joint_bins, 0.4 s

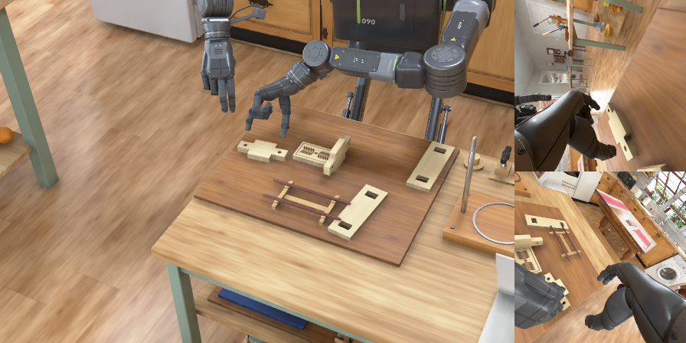R joints 128 70 -104 113 88 -64 25, 508 -293 184, 0 0 -100, 94 34 0, 70, tips 15 4 125, 24 89 126, 7 89 125, -10 40 66, -21 39 60. L joints 96 -2 -96 98 37 -54 10, 469 -219 71, 67 -4 -74, 6 100 0, 52, tips 15 -1 125, 15 -92 126, 6 -44 74, -10 -40 66, -21 -39 59. Torso joints 171. Base. Camera 1875 313 1251, -70 -28 -66, -32 95 -6

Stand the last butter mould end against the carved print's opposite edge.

128 128 128 128 128 128 128 185 128 128 128 128 128 128 128 128 128 128 128 128 128 128 128 125 128 129 128 126 127 126 138 128 128 128 128 128 128 128 128 128 128 128 128 128 128 128 128 128 128 128
